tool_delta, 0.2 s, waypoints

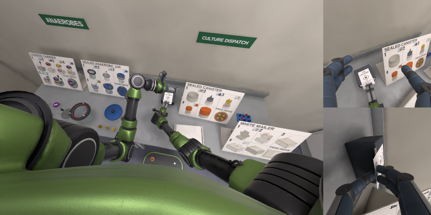R 46 890 484, 35 23 91, 5 -97 23, 0, tips 0 -9 145, 12 6 147, -12 5 146. L 54 584 459, 55 57 61, 74 0 -67, 100, tips 0 59 146, 12 -58 147, -12 -58 146. Base. Camera 1789, 0 89 45, 100 0 0

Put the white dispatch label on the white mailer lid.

R500513496500500500500t500508497i500492497m500494497 L500500500t500499500i500500500m500500500 B500500500
